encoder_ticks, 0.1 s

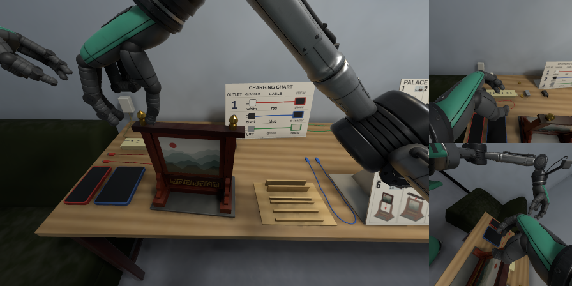R joints 98 10 -52 98 94 -86 -1, 370 127 1160, 2 8 -100, 0 100 8, 37, tips 15 21 124, 24 73 125, 6 73 125, -10 40 66, -21 40 59. L joints 98 87 -56 104 104 -69 49, 505 339 1183, 16 -62 -76, -97 -25 0, 38, tips 15 -20 125, 24 -73 126, 6 -73 125, -10 -40 66, -21 -39 60. Torso joints 216. Base. Head 0 30. Camera 160 0 1277, 78 0 -63, 0 -100 0
3160,2162,1460,3163,3118,1064,2033,37,15,21,124,24,73,125,6,73,125,-10,40,66,-21,40,59,3159,3032,1410,3230,3229,1260,2603,38,15,-20,125,24,-73,126,6,-73,125,-10,-40,66,-21,-39,60,216,0,0,2048,2048,2390

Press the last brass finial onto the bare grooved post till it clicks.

done
